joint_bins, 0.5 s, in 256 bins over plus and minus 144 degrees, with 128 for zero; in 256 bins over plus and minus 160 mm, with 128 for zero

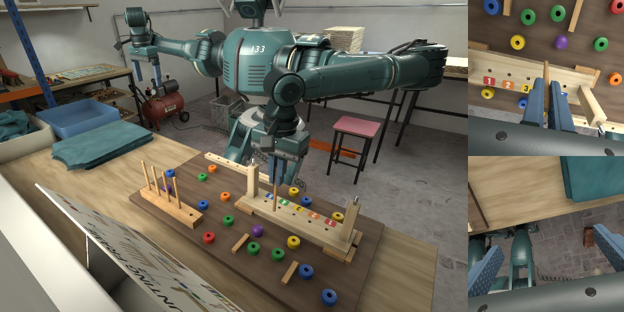R joints 118 82 -87 131 -66 110 -127, 286 -321 282, 0 0 -100, 0 -100 0, 110. L joints 114 64 -111 107 -80 88 -139, 431 320 185, 0 0 -100, 1 -100 0, 7. Torso joints 333. Base. Camera 848 534 530, -66 -53 -52, -61 79 -3

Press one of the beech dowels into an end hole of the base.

128 128 128 128 128 128 128 255 129 145 129 131 123 133 115 1 128 128 128 128
